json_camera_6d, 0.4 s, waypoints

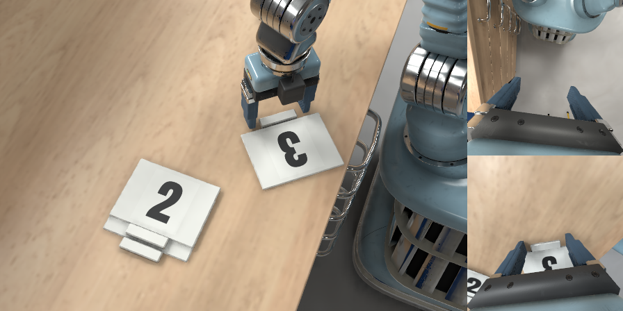R 67 -71 862, 0 49 87, 94 -29 16, 78. L 397 79 582, 0 50 87, 92 33 -19, 94. Camera 731, 0 -50 -87
{"right": {"position": [0.067, -0.071, 0.862], "rotation": [-0.332, -0.822, 0.463, 0.943, -0.289, 0.164], "gripper": 0.078}, "left": {"position": [0.397, 0.079, 0.582], "rotation": [0.383, -0.803, 0.457, 0.924, 0.330, -0.194], "gripper": 0.094}}

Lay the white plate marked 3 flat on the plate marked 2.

{"right": {"position": [0.066, -0.069, 0.866], "rotation": [-0.324, -0.821, 0.471, 0.946, -0.284, 0.156], "gripper": 0.078}, "left": {"position": [0.397, 0.078, 0.581], "rotation": [0.383, -0.802, 0.458, 0.924, 0.331, -0.193], "gripper": 0.094}}
